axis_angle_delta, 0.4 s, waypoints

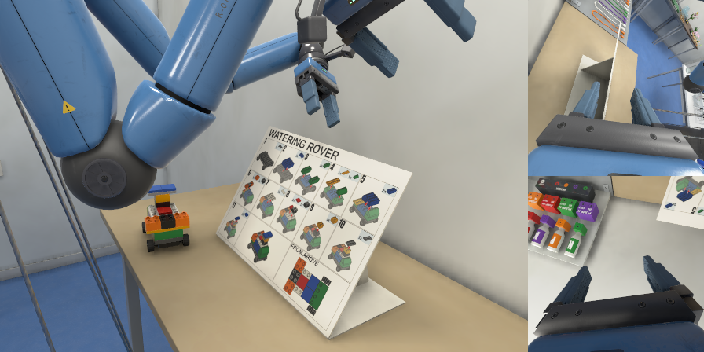R 551 -249 456, 81 -6 -58, -25 86 -44, 94. L 586 71 321, -14 -77 -62, -84 -24 48, 56. Base. Camera 225 -654 449, 29 90 -32, 95 -30 3

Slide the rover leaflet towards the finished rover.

right position: 0.0 0.0 0.0
left position: 1.1 0.6 2.3; rotation: 0.39 -0.92 0.08 5.7
base: 0.0 0.0 0.0
